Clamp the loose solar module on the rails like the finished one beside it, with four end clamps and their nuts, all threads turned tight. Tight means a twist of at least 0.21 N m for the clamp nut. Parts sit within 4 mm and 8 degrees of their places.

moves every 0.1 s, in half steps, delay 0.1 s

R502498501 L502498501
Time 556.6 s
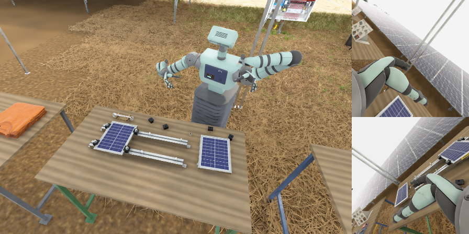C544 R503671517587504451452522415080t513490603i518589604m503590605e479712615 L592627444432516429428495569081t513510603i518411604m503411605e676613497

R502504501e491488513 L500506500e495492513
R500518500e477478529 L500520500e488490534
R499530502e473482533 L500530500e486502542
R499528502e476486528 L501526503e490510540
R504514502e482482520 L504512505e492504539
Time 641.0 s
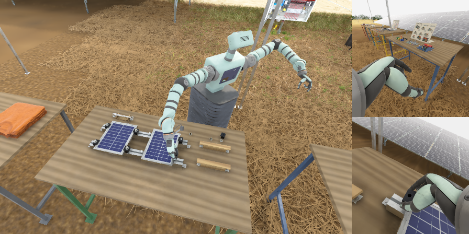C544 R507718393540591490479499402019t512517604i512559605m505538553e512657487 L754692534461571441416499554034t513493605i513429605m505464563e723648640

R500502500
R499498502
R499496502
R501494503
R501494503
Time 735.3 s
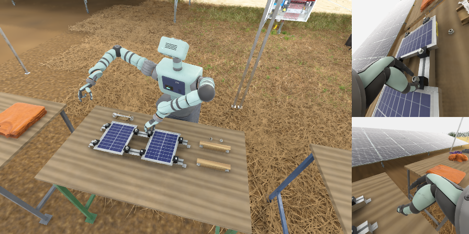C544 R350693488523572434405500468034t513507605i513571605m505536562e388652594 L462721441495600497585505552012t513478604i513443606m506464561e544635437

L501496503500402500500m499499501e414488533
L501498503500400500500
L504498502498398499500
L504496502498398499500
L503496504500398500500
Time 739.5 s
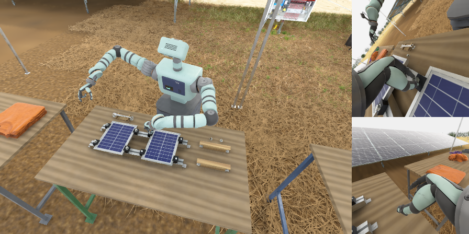C544 R350693488523572434405500468034t513507605i513571605m505536562e388653594 L462721442495600503580506441004t513473605i513451606m505463562e554672428

Lm500500497
Lt501486496i502514495m500500497
hold
L504496502500504500500m500500497
L502498501500520500500
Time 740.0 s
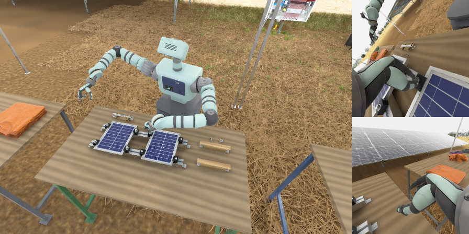C544 R350693488523572434405500468034t513507605i513571605m505536562e388653594 L462721442495600503580506440002t512472604i513451605m505463557e553672428

L502498501500542500500
L502498501498568499500t502486495m500500498
L502498501497588501500
L502498501499598502500
L501498503500600500500t501487495m500499498
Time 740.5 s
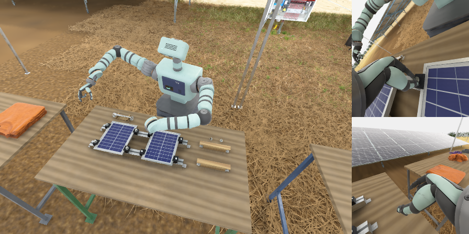C544 R350693488522572434405500468034t513507605i513571605m505536562e388653594 L462721442498600504543505410002t513471604i513451605m505463555e542671429

L501498503500600500500
L503498504500598500500
L503498504497598501500
L504498502497600501500
L504498502497600501500
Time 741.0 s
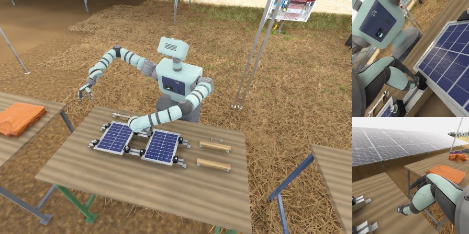C544 R350693488522572434405500468034t513507605i513571605m505536562e388653594 L462721442502600506453506412002t514472604i513451605m505462553e515663440

L504498502497600501500t499487495
L504498502497600501500
L504498502498600499500
L504498502496600498500t498488496i503515494
L504498502497600501500
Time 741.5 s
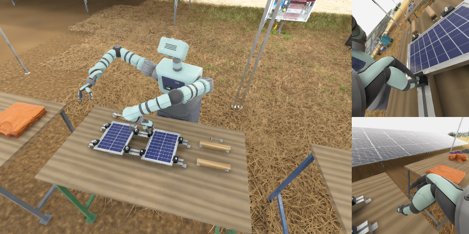C544 R350693488523572434405500468034t513507605i513571605m505536562e388653594 L462721442505600502401505485002t515471604i513451605m505462553e503653452

L504498500499600502500
L504498500499600502500
L502498501499600502500
L502498501499600502500e535466485
L504498502500600500500
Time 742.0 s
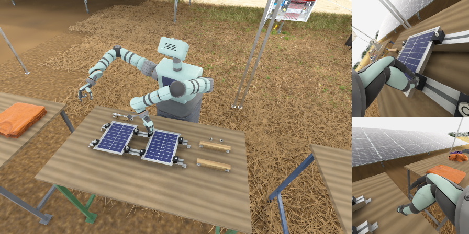C544 R350693488523572434405500468034t513507605i513571605m505536562e388653594 L462721442504600496436505577002t512471604i515451606m505462553e509639452

L504498502500600500500
L502496501500598500500
L504498502502598501500e568488464
L504498502502598501500
L504498500501598503500
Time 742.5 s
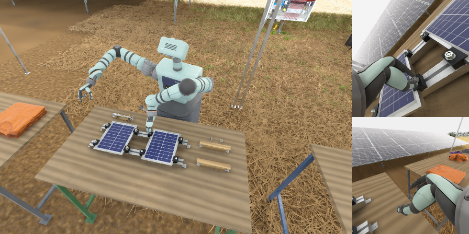C544 R350693488523572434405500468034t513507605i513571605m505536562e388653594 L462721442499600495526505597002t512471604i515451605m505462553e526633444

L504498500502596501500
L503496499500594500500t503487496
L503496499499576502500
L503498499501554503500
L502498501502528501500
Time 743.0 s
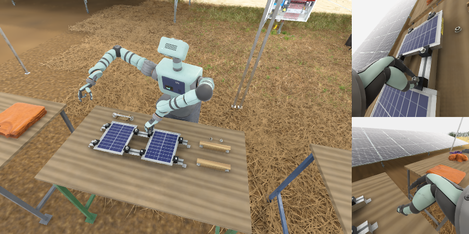C544 R350693488523572434405500468034t513507605i513571605m505536562e388653594 L462721442495600496588506547002t512471604i515451605m505462553e544636437

hold
hold
L504496502502500501500
hold
L502498501500500500500
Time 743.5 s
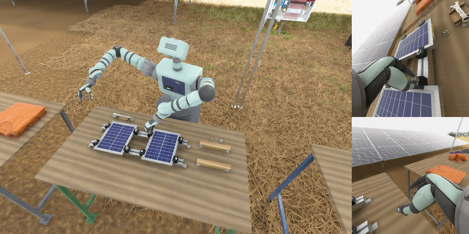C544 R350693488523572434405500468034t513507605i513571605m505536562e388653594 L462721442495600498592506540002t512471604i515451605m505462553e545636437

hold
L504496502t503490497i501511496
Lt501497499i500504499
Lt500501500i500499500
Lt500501500i500499500
Lt500502500i500498500
Lt500502500i500498500
Lt500505500i500494500m500500501
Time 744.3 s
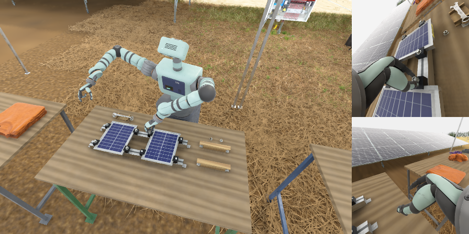C544 R350693488523572434405500468034t513507605i513571605m505536562e388653594 L462721442495600498592505540005t512473604i515449606m505462553e545636437

Lt500504500i499495500m500501504
Lm500500505
Lm500500505
L502496501500498500500i499500499m500500505
L502496501500486500500m500500502
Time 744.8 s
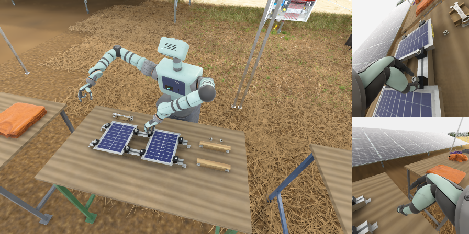C544 R350693488523572434405500468034t513507605i513571605m505536562e388653594 L462721442495600498592505540012t512478604i514443606m505462557e545636437

L504494502500470500500i499500500m500500502
L504496502500440500500
L502498501500412500500
L501496503500402500500m500500501
L501496503498400499500
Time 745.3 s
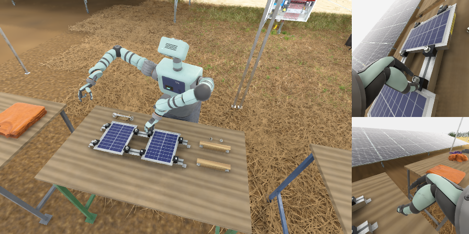C544 R350693488522572434405500468034t513507605i513571605m505536562e388653594 L462721442496600497566505575012t512478604i513443606m505463561e537635439

L501498503498398499500
L504498502498398499500m500501501
L504498502498398499500
L504496502500400500500
L503498504500400500500
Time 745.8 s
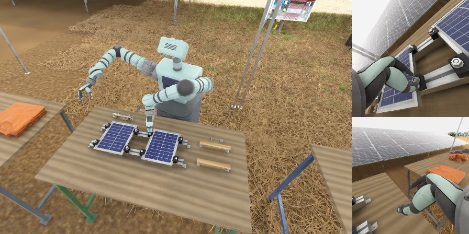C544 R350693488523572434405500468034t513507605i513571605m505536562e388653594 L462721442501600495477505597012t512478604i513443606m506463562e515636448

L502498501500400500500
L502498501500400500500
L502498501500402500500
L502498501500402500500
L502496501500400500500
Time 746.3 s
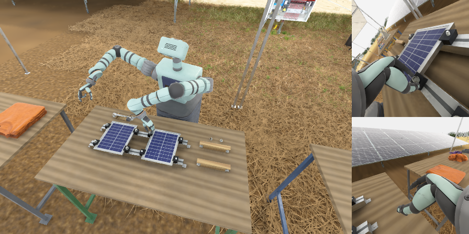C544 R350693488522572434405500468034t513507605i513571605m505536562e388653594 L462721442505600499404505528012t512478604i513443606m506464562e503648453

L503498499500402500500
L504498500500402500500
L504498500500402500500
L504498500500400500500
L505498498500400500500
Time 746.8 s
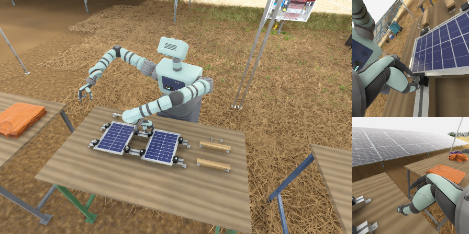C544 R350693488523572434405500468034t513507605i513571605m505536562e388653594 L462721442504600503416505446012t512478604i513443606m506464562e505657449

L505498498502402501500e575544443
L506498501501402503500
L504498500499400502500
L504496502500400500500
L504496502500400500500
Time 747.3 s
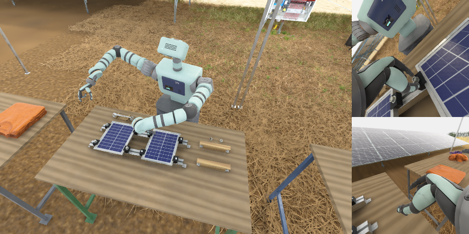C544 R350693488523572434405500468034t513507605i513571605m505536562e388653594 L462721442500600505495505400012t512478604i513443606m506464562e527668434

L504496502499400502500
L504496502500404504500
L503496504500424504500
L501496503501450503500
L501496503501476503500
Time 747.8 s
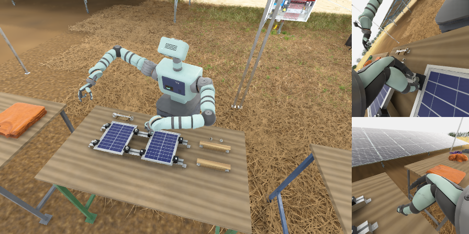C544 R350693488523572434405500468034t513507605i513571605m505536562e388653594 L462721442496600503576505435012t512478604i513443606m506464562e553672428

hold
L504498502500500500500
hold
hold
hold
L502500501498496499500t500495500i500506500
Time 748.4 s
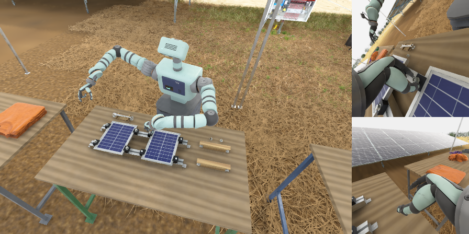C544 R350693488523572434405500468034t513507605i513571605m505536562e388653594 L462721442495600503580506441012t512478604i513443606m506464562e554672428

L502502501498492499500
L502500501i501507500
Lt500496500i501507500
Lt500496500i501507500
Lt500499500i500504499
